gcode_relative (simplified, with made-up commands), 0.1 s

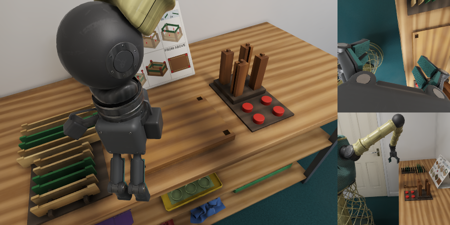R 604 -351 1025, 0 0 -100, 0 -100 0, 112. Base. Camera 505 -153 1361, 13 -69 -71, -99 -10 -9

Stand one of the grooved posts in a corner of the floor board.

M100 (base) 19.0 -0.5 -3.5
